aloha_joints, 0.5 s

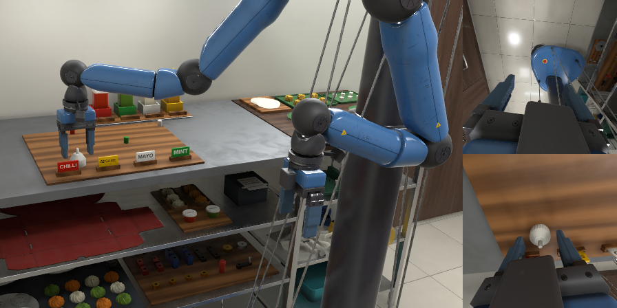R joints 21 31 64 0 -95 59, 581 -407 49, 0 1 -100, -99 -17 0, 62. L joints 0 -33 145 0 -112 0, 222 216 114, 0 0 -100, 0 -100 0, 94. Torso joints 753. Base. Camera 779 1113 673, -37 -85 -38, -92 38 7
[0.002, -0.577, 2.533, 0.000, -1.955, -0.002, 1.00, 0.367, 0.539, 1.110, 0.006, -1.652, 1.038, 0.66, 0.753, 0.000, 0.000, 0.000]

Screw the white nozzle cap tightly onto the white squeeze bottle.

[0.001, -0.576, 2.533, 0.000, -1.955, -0.002, 1.00, 0.365, 0.547, 1.018, 0.002, -1.570, 1.039, 0.42, 0.753, 0.000, 0.000, 0.000]
